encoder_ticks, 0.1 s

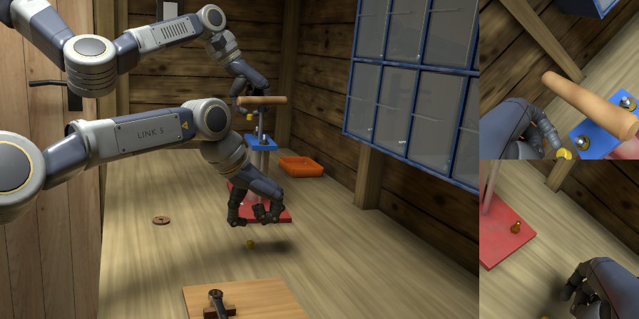R joints 28 40 -62 75 23 -61 24, 589 -105 40, -3 3 -100, 98 19 -2, 15, tips 17 26 106, 17 68 108, 6 44 74, -9 40 66, -22 39 59. L joints -36 66 66 79 -38 -78 -39, 627 178 196, -1 0 -100, -99 11 1, 3, tips 17 -33 107, 18 -57 108, 7 -45 63, -10 -43 56, -22 -41 51. Torso joints 622. Base. Camera 429 -817 377, 17 95 -27, 99 -16 5
2366,2504,1338,2904,2313,1350,2317,15,17,26,106,17,68,108,6,44,74,-9,40,66,-22,39,59,1633,2795,2802,2950,1619,1162,1608,3,17,-33,107,18,-57,108,7,-45,63,-10,-43,56,-22,-41,51,622,0,0,2048

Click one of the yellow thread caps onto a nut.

2369,2502,1337,2906,2310,1348,2318,15,17,26,106,17,68,108,7,43,74,-9,40,66,-21,39,60,1632,2800,2796,2917,1611,1189,1635,0,18,-37,105,19,-52,106,7,-45,63,-10,-43,56,-21,-41,51,622,0,0,2048
